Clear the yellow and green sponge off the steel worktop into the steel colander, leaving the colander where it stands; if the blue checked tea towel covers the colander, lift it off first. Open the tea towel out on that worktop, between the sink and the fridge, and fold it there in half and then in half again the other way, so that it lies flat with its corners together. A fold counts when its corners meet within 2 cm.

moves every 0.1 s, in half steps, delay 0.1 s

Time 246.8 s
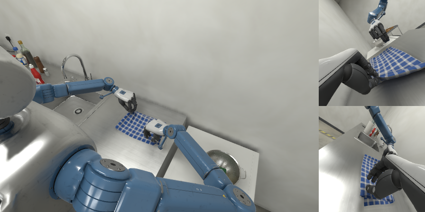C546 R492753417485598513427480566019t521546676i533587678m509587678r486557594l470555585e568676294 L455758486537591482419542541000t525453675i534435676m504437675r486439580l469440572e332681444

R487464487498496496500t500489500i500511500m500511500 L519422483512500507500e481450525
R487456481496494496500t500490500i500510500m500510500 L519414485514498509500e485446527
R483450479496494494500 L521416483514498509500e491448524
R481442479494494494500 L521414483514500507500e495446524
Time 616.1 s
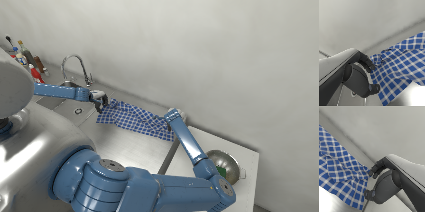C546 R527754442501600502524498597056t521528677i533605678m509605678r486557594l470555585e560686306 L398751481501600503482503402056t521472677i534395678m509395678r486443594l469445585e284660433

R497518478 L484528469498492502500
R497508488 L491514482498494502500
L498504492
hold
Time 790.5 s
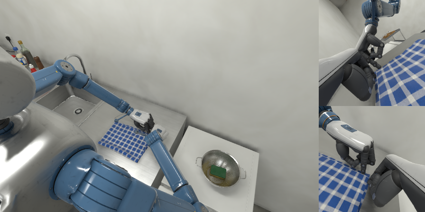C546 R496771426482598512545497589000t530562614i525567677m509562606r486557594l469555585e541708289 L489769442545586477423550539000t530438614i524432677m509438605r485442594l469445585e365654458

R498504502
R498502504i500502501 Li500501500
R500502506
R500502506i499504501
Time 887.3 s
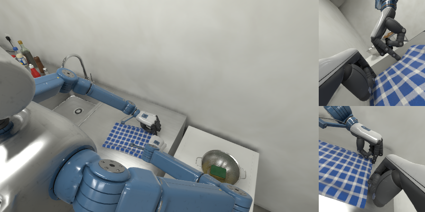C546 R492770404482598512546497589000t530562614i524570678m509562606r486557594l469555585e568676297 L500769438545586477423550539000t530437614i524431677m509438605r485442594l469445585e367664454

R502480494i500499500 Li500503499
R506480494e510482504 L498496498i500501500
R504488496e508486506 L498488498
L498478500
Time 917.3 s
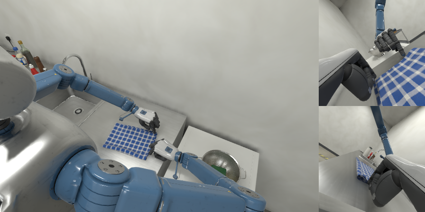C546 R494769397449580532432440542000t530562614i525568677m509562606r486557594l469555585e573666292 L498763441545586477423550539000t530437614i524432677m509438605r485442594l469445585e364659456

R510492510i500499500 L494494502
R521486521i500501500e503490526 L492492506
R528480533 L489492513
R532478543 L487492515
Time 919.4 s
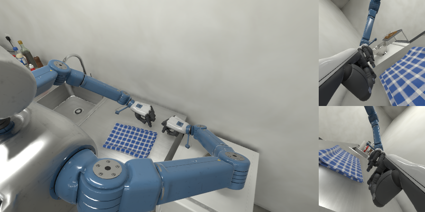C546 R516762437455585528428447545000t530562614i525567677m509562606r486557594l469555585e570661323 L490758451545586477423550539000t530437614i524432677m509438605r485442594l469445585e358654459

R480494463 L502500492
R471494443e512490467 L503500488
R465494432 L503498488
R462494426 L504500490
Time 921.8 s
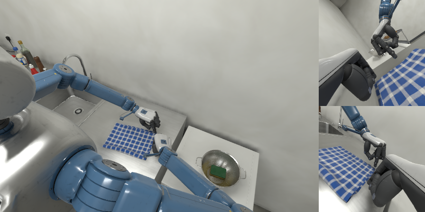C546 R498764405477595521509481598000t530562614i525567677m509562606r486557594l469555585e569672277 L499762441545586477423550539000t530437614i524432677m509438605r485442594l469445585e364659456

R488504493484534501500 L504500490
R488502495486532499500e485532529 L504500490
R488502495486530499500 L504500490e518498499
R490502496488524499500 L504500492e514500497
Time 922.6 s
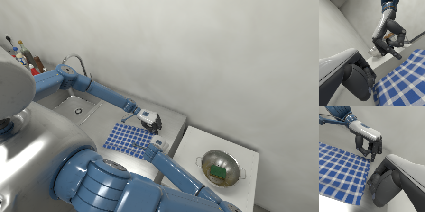C546 R495766402483598512545497589000t530562614i525567677m509562606r486557594l469555585e563683283 L502763437545586477423550539000t530437614i524432677m509438605r485442594l469445585e367660456

hold
R496498500 L496500500
R494502504 L496510502
R492506508 L496520506
R490506510 L496522504
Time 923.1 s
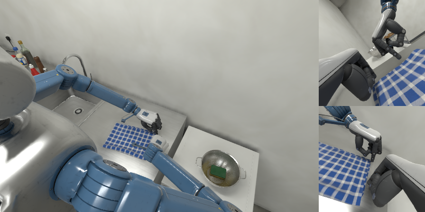C546 R495766402482598512545497589000t530562614i525567677m509562606r486557594l469555585e563683283 L502764438545586477423550539000t530437614i524432677m509438605r485442594l469445585e367660456

R490506510 L496516504
R492506508 L496512500
R494506506 L496508498
R494506504 L496504498
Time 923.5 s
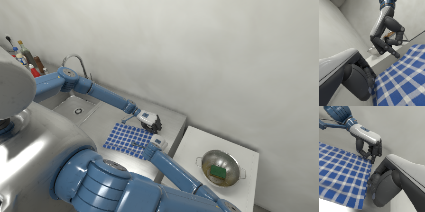C546 R494768405482598512545497589000t530562614i525567677m509562606r486557594l469555585e562685285 L502768439545586477423550539000t530437614i524432677m509438605r485442594l469445585e368663454

R496508500
R496510498
R498508500
R498504500
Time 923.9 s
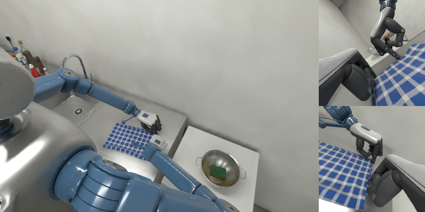C546 R493770405482598512545497589000t530562614i525567677m509562606r486557594l469555585e561687286 L501769439545586477423550539000t530437614i524431677m509438605r485442594l469445585e368664454

hold
R496502494i499502501
R496502492i499503501 Li500501500
R496502490
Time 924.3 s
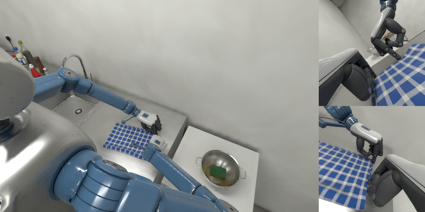C546 R493771405482598512545497589000t530562614i524568677m509562606r486557594l469555585e561687285 L501769439545586477423550539000t530437614i524431677m509438605r485442594l469445585e368664454

R495504488
R493504488
R493504486 Li500501500
R493504486
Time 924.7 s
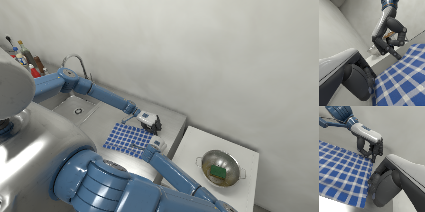C546 R493770403483598513545497589000t530562614i524571678m509562606r486557594l469555585e561687284 L501769438545586477423550539000t530437614i524432677m509438605r485442594l469445585e368664454

R493504486i500497499
Ri500496499
Ri501495498
Ri501494498
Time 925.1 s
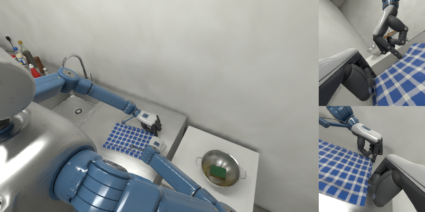C546 R492770402483598513545497589000t530562614i524571678m509562606r486557594l469555585e561687283 L501769438545586477423550539000t530437614i524432677m509438605r485442594l469445585e368664454

R496502496498500500500
R498500498
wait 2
R498492498i500501500
R498484498i500502501
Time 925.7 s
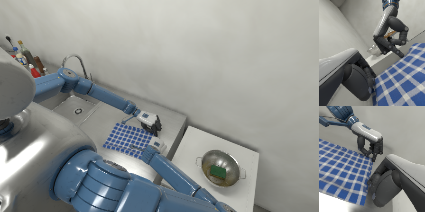C546 R492771402482598512545497589000t530562614i525565676m509562606r486557594l469555585e561687283 L501769438545586477423550539000t530437614i524432677m509438605r485442594l469445585e368664454

R502480500
R508480500
R512482501i499502501 Li500501499
R512486501 L498498500
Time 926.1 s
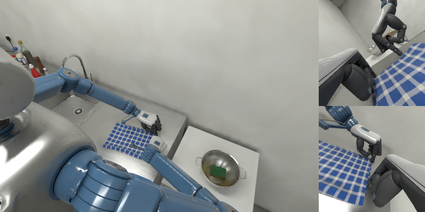C546 R494767402482598512545497589000t530562614i525566676m509562606r486557594l469555585e562685283 L501769438545586477423550539000t530437614i524432677m509438605r485442594l469445585e368664454

R506492502 L498488498i500501499
L500474494i500502499
L500468492i500501500
L498470492i500499501
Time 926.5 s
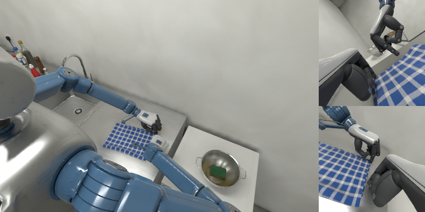C546 R495766402482598512545498589000t530562614i524568677m509562606r486557594l469555585e563684283 L502766438545586477423550539000t530437614i525434676m509438605r485442594l469445585e367661455

L498482494
hold
L498498498
hold
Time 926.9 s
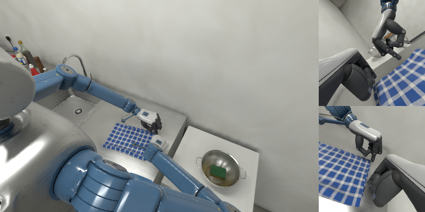C546 R495766402482598512545498589000t530562614i524568677m509562606r486557594l469555585e563684283 L502763437545587477423550539000t530437614i525432677m509438605r485442594l469445585e367660456

L498500500
R494500502 L498510502
R492504506e499502516 L500520504
R490508508 L500522502
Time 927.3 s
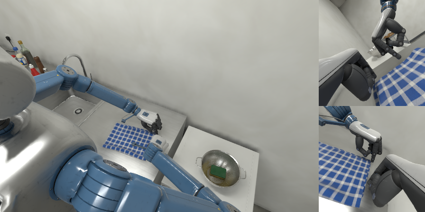C546 R495766402482598512545498589000t530562614i524568677m509562606r486557594l469555585e563684283 L502765438545587477423550539000t530437614i525432677m509438605r485442594l469445585e367660456

R492506508 L498516502
R490508504 L496512500
R492506504 L498508500
R494508502 L498504498
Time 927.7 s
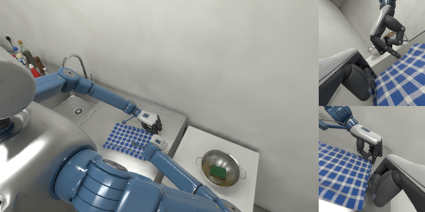C546 R493769404482598512545498589000t530562614i524568677m509562606r486557594l469555585e561686285 L502769438545586477423550539000t530437614i525432677m509438605r485442594l469445585e369664454

R496508500
R496508500
R498508500
hold
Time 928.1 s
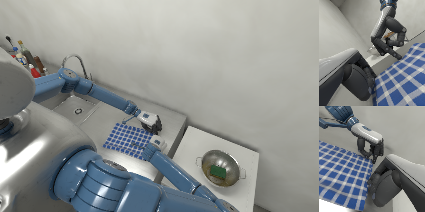C546 R493770405482598512545498589000t530562614i525567677m509562606r486557594l469555585e561687286 L502769438545586477423550539000t530437614i525432677m509438605r485442594l469445585e369664454

Li499499500
R496502494i500502501
R494502490
R493504488 Li500501500
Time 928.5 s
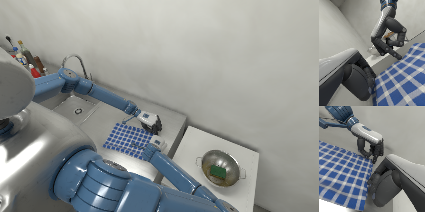C546 R493771404482598512545497589000t530562614i525568677m509562606r486557594l469555585e561687285 L502769438545586477423550539000t530437614i524432677m509438605r485442594l469445585e369664454

R493504488 Li500502499
R493504488 Li500501499
R493502486i499500500
R493504486
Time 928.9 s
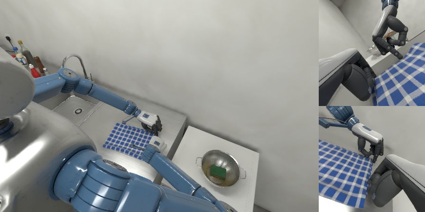C546 R493771402483598512545497589000t530562614i524569677m509562606r486557594l469555585e561687284 L502769438545586477423550539000t530437614i525432676m509438605r485442594l469445585e369664454

R493504488 Li499495502
R494504490 Li500504499
Ri500498499 Li499499500
Li501509497
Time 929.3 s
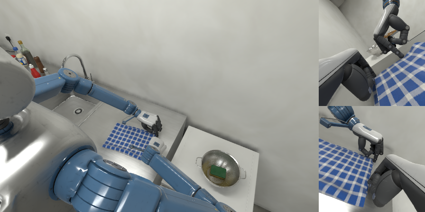C546 R492770401483598512545497589000t530562614i524570678m509562606r486557594l469555585e560687283 L502769438545586477423550539000t530437614i524432677m509438605r485442594l469445585e369664454

Ri500497499 Li501509497
Ri500498499 Li502510496
Li502509496
Li501506497
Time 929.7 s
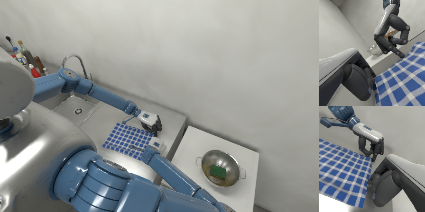C546 R492771401482598512545497589000t530562614i524568677m509562606r486557594l469555585e560687283 L502769438545586477423550539000t530437614i526440674m509438605r485442594l469445585e369664454

Ri500497499
Ri501495499
R498502496
R498496496i500499499
R500486498 Li500502499
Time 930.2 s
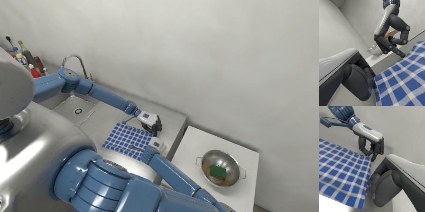C546 R492771401482598512545497589000t530562614i525564676m509562606r486557594l469555585e561687283 L502769438545586477423550539000t530437614i526442673m509438605r485442594l469445585e369664454

R504480502i499503501
R508480504i500499500
R510482504i500498500
R512484503i500501500
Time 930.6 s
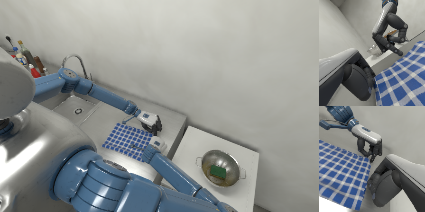C546 R493768401482598512545497589000t530562614i525567676m509562606r486557594l469555585e562685283 L502769438545586477423550539000t530437614i526442673m509438605r485442594l469445585e369664454

R508490504 L496490498
Ri500502501 L494478496
L496468494i499495503
L494468496i498490504
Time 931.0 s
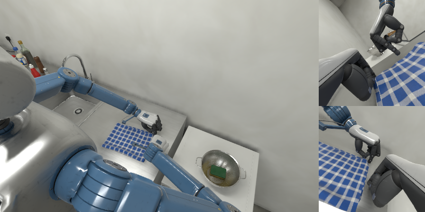C546 R495766402482598512545498589000t530562614i525565676m509562606r486557594l469555585e563684282 L502767438545586477423550539000t530437614i526443672m509438605r485442594l469445585e368663454

L496478496i498490504
hold
R498498498 L498498498i500500501
Li500500501
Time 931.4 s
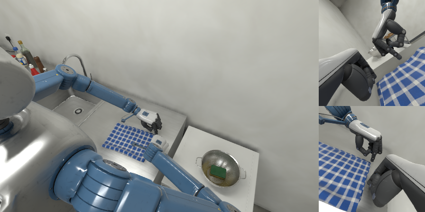C546 R495766402482598512545498589000t530562614i525566676m509562606r486557594l469555585e563684282 L502763437545587477423550539000t530437614i524432677m509438605r485442594l469445585e367660456

R498498500
R506492508
R517482519e511486518 L494496500
R530474535e515480525 L492496502
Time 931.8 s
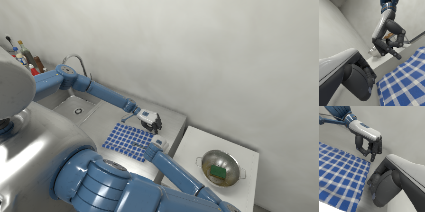C546 R496766403482598512545498589000t530562614i525566676m509562606r486557594l469555585e563683283 L502763437545586477423550539000t530437614i525433676m509438605r485442594l469445585e367660456

R538472544500498500500e515478529 L490496504
R532478539504488500500 L490496506
R519488523510478498500 L488494507
R511494512516470497500 L488492505
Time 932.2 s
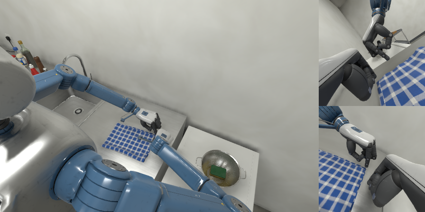C546 R503761411482598512542497591000t530562614i525566676m509562606r486557594l469555585e566678287 L501763438545586477423550539000t530437614i525432677m509438605r485442594l469445585e366659456

R509494512518468499500 L486492503
R509496512516466499500 L486494505
R509500514516466499500 L488496507
R509500516516468499500 L488496507
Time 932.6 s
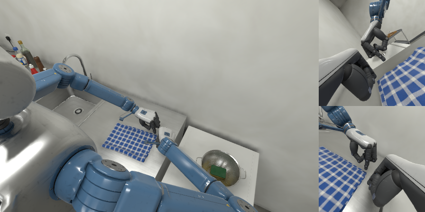C546 R506760415480596518517485597000t530562614i525566676m509562606r486557594l469555585e570671284 L498762440545586477423550539000t530437614i525432677m509438605r485442594l469445585e363658457

R509502516516468499500 L488494507
R507500516516466499500 L486494507
R507500514516466499500 L486494507
R507500516516468499500 L486494507
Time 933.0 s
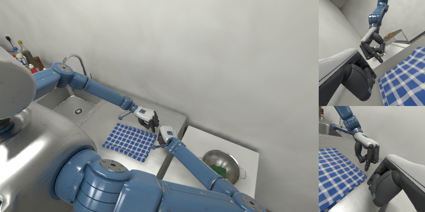C546 R508761419476594523496476597000t530562614i525566676m509562606r486557594l469555585e572667286 L496761441545586477423550539000t530437614i525432677m509438605r485442594l469445585e362657457

R507500516514468499500 L488494507
R509500516514466499500 L488494507
R509500518514466499500 L488494507
R509502516514468499500 L486494507
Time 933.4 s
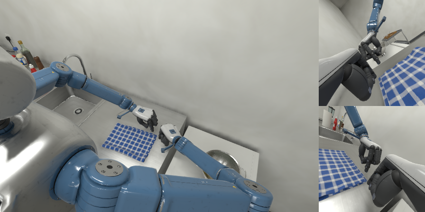C546 R510761423471592527472465589000t530562614i525566676m509562606r486557594l469555585e576657296 L494760443545586477423550539000t530437614i525432677m509438605r485442594l469445585e360656458

R509502516514468497500 L486494507
R507502516514466497500 L486494505
R507500516512466497500 L488494505
R507500516512466499500 L488494505
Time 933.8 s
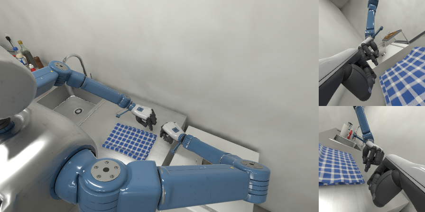C546 R512761427465589530452455576000t530562614i525566676m509562606r486557594l469555585e577649310 L492759445545586477423550539000t530437614i525432677m509438605r485442594l469445585e358655458

R507500518512466499500 L490494504
R507502516512468497500 L490496504
R507500516512470497500 L492496502
R505502512508476498500 L492496502
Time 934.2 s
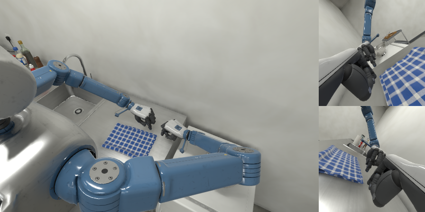C546 R514761431458586530435449557000t530562614i525566676m509562606r486557594l469555585e574648322 L490759446545586477423550539000t530437614i525432677m509438605r485442594l469445585e357655459

R500500508506484500500 L494496500
R498500504502492500500
L496496498
hold
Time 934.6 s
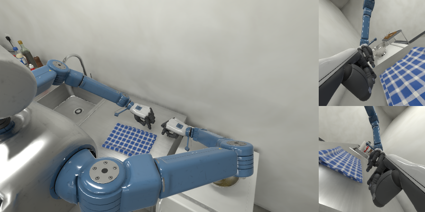C546 R515762433455585528428447545000t530562614i525566676m509562606r486557594l469555585e572649328 L490759446545586477423550539000t530437614i525432677m509438605r485442594l469445585e356654459

hold
L483496487
L467494474
L448490458
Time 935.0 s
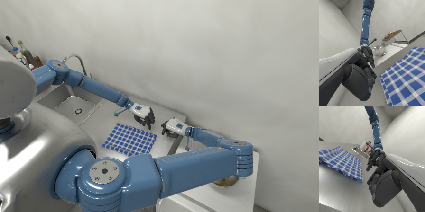C546 R515762433455585528428447545000t530562614i525566676m509562606r486557594l469555585e572649328 L489758445545586477423550539000t530437614i525432677m509438605r485442594l469445585e355654459

L437486447
R496496498 L429486441
L427488441
L429490441
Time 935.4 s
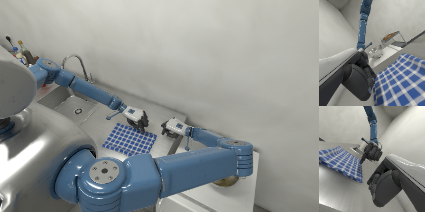C546 R515762433455585528428447545000t530562614i525566676m509562606r486557594l469555585e572649328 L477756435545587478423550539000t530437614i525432677m509438605r485442594l469445585e341652459

L431492443
L434494449
L438496453
L440500455
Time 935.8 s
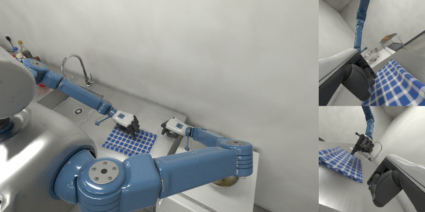C546 R515762433455585528428447545000t530562614i525566676m509562606r486557594l469555585e572649329 L462755423545587478423550539000t530437614i525432677m509438605r485442594l469445585e326652456

L440502457
L438502459
L440502459
L450502464
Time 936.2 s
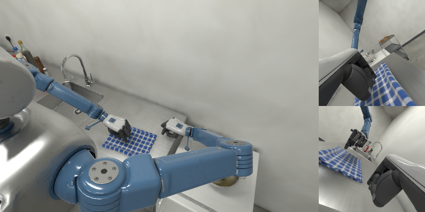C546 R515762433455585528428447545000t530562614i525566676m509562606r486557594l469555585e572649329 L450755414545586478423550539000t530437614i525432677m509438605r485442594l469445585e313652452

L465502474
L483500485
hold
L500498500
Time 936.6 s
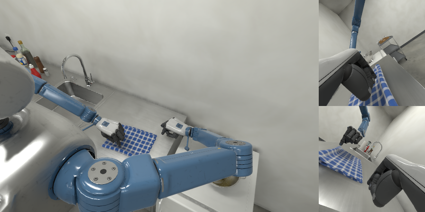C546 R515762433455585528428447545000t530562614i525566676m509562606r486557594l469555585e572649329 L442756409545586477423550539000t530437614i525432677m509438605r485442594l469445585e306653449

hold
L498500496
L491506488
L487516483
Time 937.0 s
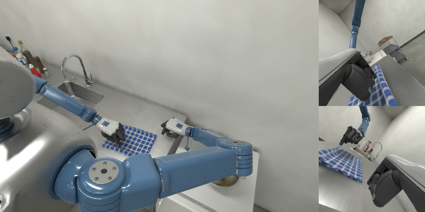C546 R515762433455585528428447545000t530562614i525566676m509562606r486557594l469555585e572649329 L442756408545586477423550539000t530437614i525432677m509438605r485442594l469445585e306653449

L487520485
L489522488
L494522494
L498522496
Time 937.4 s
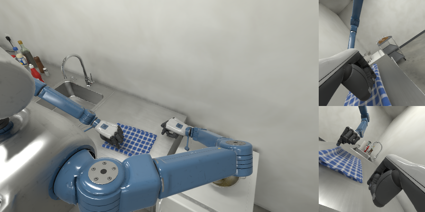C546 R515762433455585528428447545000t530562614i525566676m509562606r486557594l469555585e572649329 L440760406545586477423550539000t530437614i525432677m509438605r485442594l469445585e305656448

L498522498
L498522498
L498520498e514512501
L498518498
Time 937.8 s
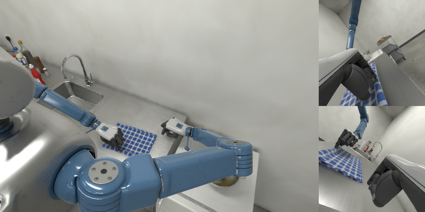C546 R515762433455585528428447545000t530562614i525566676m509562606r486557594l469555585e572649329 L439765406545586477423550539000t530437614i525432677m509438605r485442594l469445585e306660447

L500510498
L500504498
hold
hold
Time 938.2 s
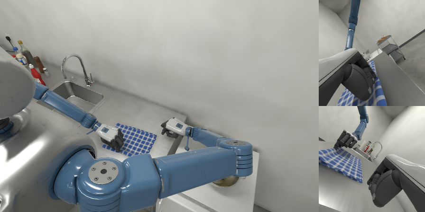C546 R515762433455585528428447545000t530562614i525566676m509562606r486557594l469555585e572649329 L439768406545586477423550539000t530437614i524431677m509438605r485442594l469445585e307661447

L498486498
L498474498
L498466500i500501500
L498466498
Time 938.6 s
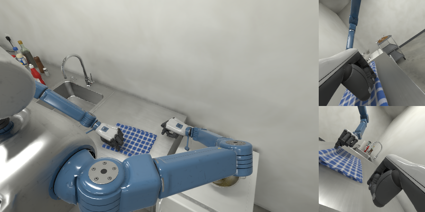C546 R515762433455585528428447545000t530562614i525566676m509562606r486557594l469555585e572649329 L439764406545586477423550539000t530437614i525432677m509438605r485442594l469445585e307659447

L498468498
L500472498
L500482498
L500492498
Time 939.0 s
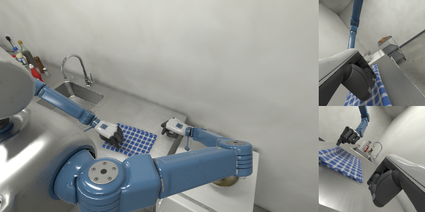C546 R515762433455585528428447545000t530562614i525566676m509562606r486557594l469555585e572649329 L439758406545586477423550539000t530437614i524432677m509438605r485442594l469445585e305655448

hold
hold
hold
hold
L480498505
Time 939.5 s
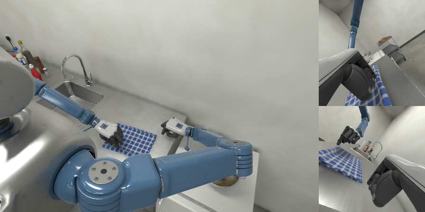C546 R515762433455585528428447545000t530562614i525566676m509562606r486557594l469555585e572649329 L439758406545586477423550539000t530437614i524432677m509438605r485442594l469445585e305654448

L461498512
L441498521
L433500523
L445510521
